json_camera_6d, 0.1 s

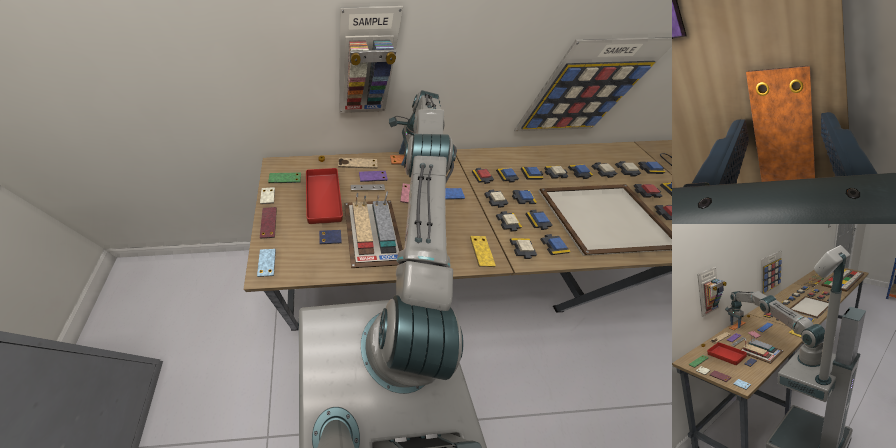R 272 -271 998, -11 56 82, 0 -83 56, 59. Base. Head -5 56. Camera 695, 0 -56 -83
{"arm": {"position": [0.272, -0.271, 0.998], "rotation": [-0.994, -0.056, -0.090, -0.004, -0.828, 0.560], "gripper": 0.059}, "base": [0.000, 0.000, 0.000], "head": [-0.086, 0.978]}

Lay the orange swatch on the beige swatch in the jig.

{"arm": {"position": [0.273, -0.268, 1.001], "rotation": [-0.994, -0.056, -0.089, -0.003, -0.829, 0.559], "gripper": 0.059}, "base": [0.000, 0.000, 0.000], "head": [-0.086, 0.978]}
